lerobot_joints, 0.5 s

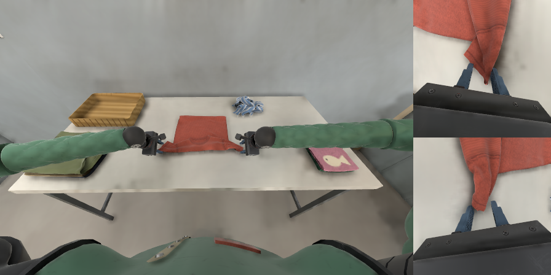R joints 82 60 -110 134 42 -59 -5, 597 -194 826, 43 20 -88, 90 0 44, 40. L joints 60 68 -84 134 45 -62 -19, 596 251 827, 42 -20 -89, -90 0 -43, 39. Torso joints 667. Base. Head 0 48. Camera 139 1 1424, 66 0 -75, 0 -100 0
{"right_j1.pos": 82.5, "right_j2.pos": 60.2, "right_j3.pos": -110.0, "right_j4.pos": 134.0, "right_j5.pos": 41.9, "right_j6.pos": -58.6, "right_j7.pos": -4.5, "right_grip.pos": 36, "left_j1.pos": 59.7, "left_j2.pos": 68.1, "left_j3.pos": -84.0, "left_j4.pos": 133.8, "left_j5.pos": 45.4, "left_j6.pos": -62.0, "left_j7.pos": -19.2, "left_grip.pos": 36, "t1.pos": 666.5, "forward.pos": 0.0, "left.pos": 0.0, "turn_left.pos": 0.0, "pan.pos": 0.1, "tilt.pos": 47.9}

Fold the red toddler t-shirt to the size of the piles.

{"right_j1.pos": 91.5, "right_j2.pos": 56.7, "right_j3.pos": -109.2, "right_j4.pos": 129.8, "right_j5.pos": 68.7, "right_j6.pos": -68.7, "right_j7.pos": -13.1, "right_grip.pos": 50, "left_j1.pos": 69.1, "left_j2.pos": 64.7, "left_j3.pos": -83.3, "left_j4.pos": 129.8, "left_j5.pos": 66.9, "left_j6.pos": -77.7, "left_j7.pos": -24.7, "left_grip.pos": 49, "t1.pos": 666.1, "forward.pos": -0.1, "left.pos": 0.0, "turn_left.pos": 0.0, "pan.pos": 0.1, "tilt.pos": 47.8}
